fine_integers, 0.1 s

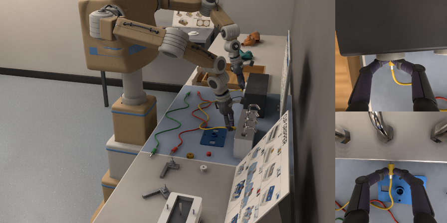R 509 -147 908, 26 16 -95, 0 -99 -17, 6, tips 0 -12 144, 0 11 144. L 512 271 913, 32 -2 -95, -2 -100 1, 0, tips 0 7 142, 0 -10 145. Base. Camera 647 -1442 1647, -28 84 -46, 95 30 -2
50945,-14661,90821,-29513,367,-3894,647,0,-1232,14396,0,1075,14434,51170,27102,91266,30866,-342,5006,39,0,713,14201,0,-986,14505,0,0,0

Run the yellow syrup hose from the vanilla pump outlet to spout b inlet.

52375,-14787,91025,-29485,452,-4158,0,0,1887,12463,0,-3219,11164,52399,27085,91167,30832,-342,5219,0,0,-1991,12501,0,3370,11068,3,-1,-1
